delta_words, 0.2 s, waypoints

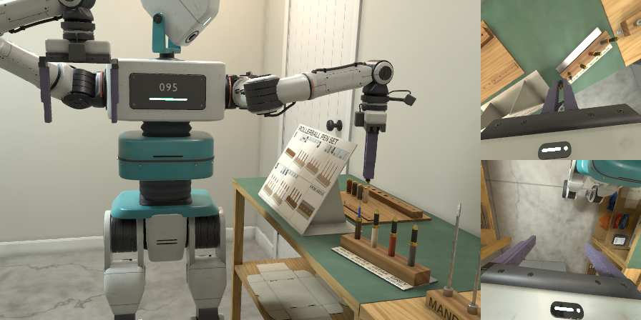R -347 135 1039, 0 100 0, 98 0 20, 128. L 343 278 1194, 1 100 1, -15 1 -99, 11. Base. Camera 486, 1 21 98, 100 -3 0

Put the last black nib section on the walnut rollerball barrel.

R right 0 L left 19 down 10 near 24 ccw 4 tipleft 1 close 11 B500500500
